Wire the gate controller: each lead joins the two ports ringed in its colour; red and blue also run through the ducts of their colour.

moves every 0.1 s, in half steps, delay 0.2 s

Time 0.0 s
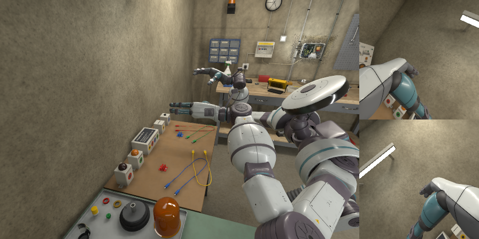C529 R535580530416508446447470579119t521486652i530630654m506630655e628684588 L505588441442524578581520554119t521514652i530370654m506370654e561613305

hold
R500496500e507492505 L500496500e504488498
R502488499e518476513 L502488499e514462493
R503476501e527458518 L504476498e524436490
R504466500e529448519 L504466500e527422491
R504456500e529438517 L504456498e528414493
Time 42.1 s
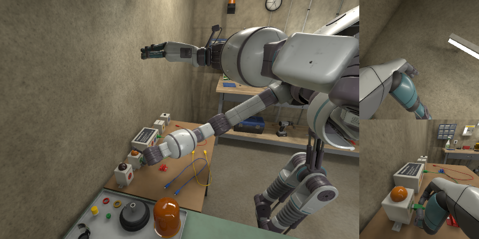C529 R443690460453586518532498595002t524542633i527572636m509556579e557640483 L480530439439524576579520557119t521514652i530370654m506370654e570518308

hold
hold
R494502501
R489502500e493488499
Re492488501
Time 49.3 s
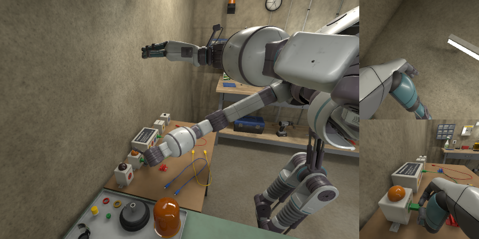C529 R444691460453586519533498594000t519548632i527570636m509556579e554635487 L481529439439524576579521557119t521514652i530370654m506370654e570518307

R490500498
R496498495
R497496493
R495494489e493488503
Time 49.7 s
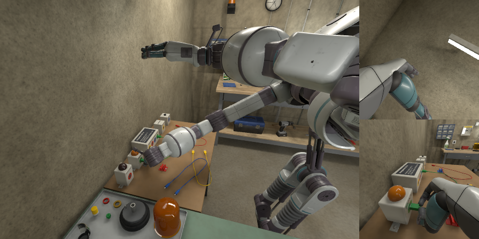C529 R444691460453586519533498594000t519548632i527570636m509556579e554635487 L480530439439524576579520557119t521514652i530370654m506370654e570518308

R490492492e488480503
R486492493e489478500
R482494495e490480498
R479494496e489480496
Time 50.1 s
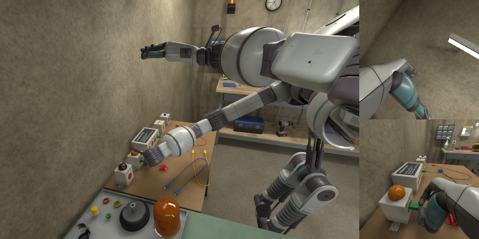C529 R444691460453586519533498594000t520548632i527570637m509556579e552633488 L480530440439524576579520557119t521514652i530370654m506370654e570518308

Re492484497
hold
R481494497t508524486i506472481
hold
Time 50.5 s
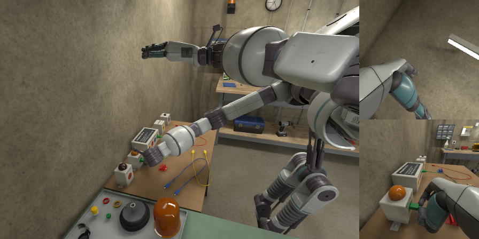C529 R444691460453586519534498594000t520548632i527571637m509556579e552631488 L481529439439524576579521557119t521514652i530370654m506370654e570518308

R483494497
R489494494i507471480
R495496494
Rt507517489i505478485m500499503
Rt505502497i502494494m500500507
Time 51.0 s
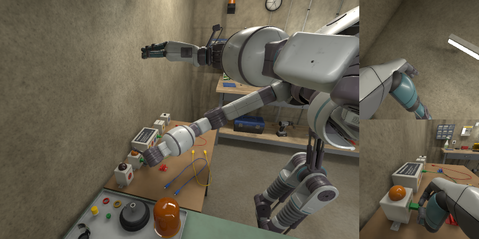C529 R444691460453586519533498594000t520548633i527571638m509556579e552631488 L480530439439524576579520557119t521514652i530370654m506370654e570518308

Rt505492500i500505497m500497510
Rt504491501i499507498m500499510
Rt504490502i499506499m500500507
Ri499504500
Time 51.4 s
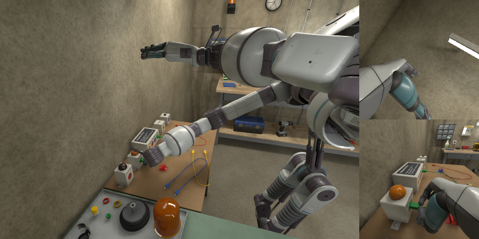C529 R444690459452586518532498595003t524542632i526577635m509553590e552631488 L480530439439524576579520557119t521514652i530370654m506370654e570518308

R500500500t500498500
R502496499t499501500i500499500
R506482499
R514468496t500498500i500501500
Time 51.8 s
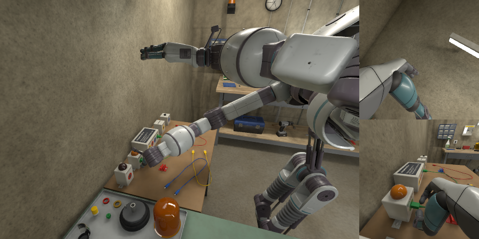C529 R444690459453586518532498595008t525538633i526579635m509554592e552631488 L480530439439524576580520557119t521514652i530370654m506370654e570518308

R525454493t500497500i500503500
R535448491
R540444486e493482543
R543442483500500500500e470428555
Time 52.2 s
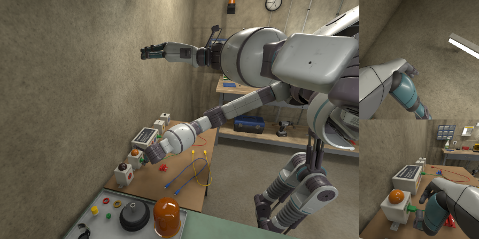C529 R449683458452586518532498595011t524536633i526580635m509554592e552632494 L480530439439524576580520557119t521514652i530370654m506370654e570518308

R540448486e459396556
R532458494e466402542
R523478496e480442520
Re490474507
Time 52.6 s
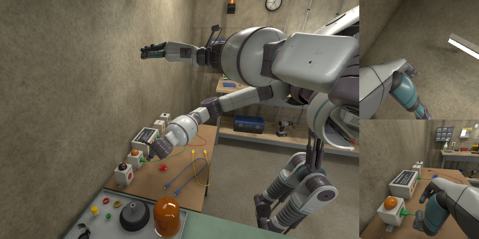C529 R457673455451585518532498595011t524536633i526581635m509554592e546616504 L480530439439524576579520557119t521514652i530370654m506370654e570518308

hold
hold
R500498500
hold
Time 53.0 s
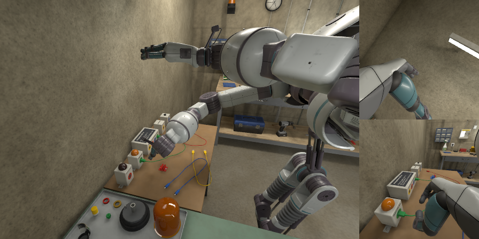C529 R458672455452586518532498595011t524536633i526581635m509554592e545613505 L480530439439524576579520557119t521514652i530370654m506370654e570518308

hold
Li499500500m500510500
Li496500500m500537493
Li493500499m501564468
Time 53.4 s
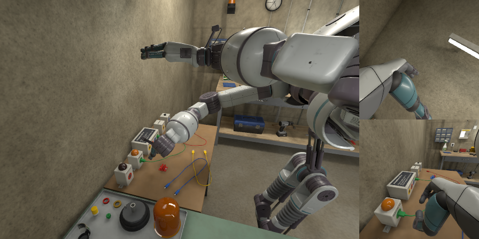C529 R458672455452586518532498595011t524536633i526581635m509554592e545613505 L480530439439524576579520557119t521514652i530370654m506372655e570518308

Li493500499m502560450
Lm503535449
hold
hold
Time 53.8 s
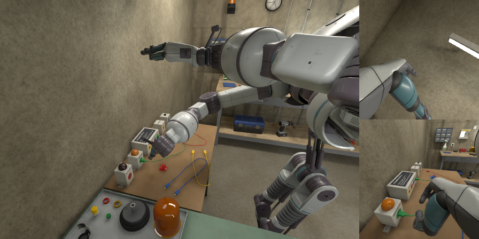C529 R458672455453586518532498595011t524536633i526581635m509554592e545613505 L480530439439524576579520557087t521514652i522371653m508443606e570518308

Lm500501496
hold
hold
hold
hold
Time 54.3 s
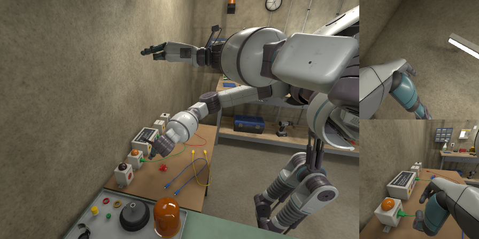C529 R458672455452586518532498595011t524536633i526581635m509554592e545613505 L480530439439524576579520557085t522514652i522371653m508446593e570518308

hold
R500498500500498500500 L500502500i500502501
R502492504501492502500 L501508502496504495500t500496501i500511502e502504495
R505486511501486502500 L504522505491510491500t500493502i500514502e499518487
R513476525499476503500 L512548512488514488500t500490501i500514501e493532484
R524472539499466503500 L519580518484516485500t500490501i500511500
R535466563500462504500 L524596524484516485500t500489500i500510500
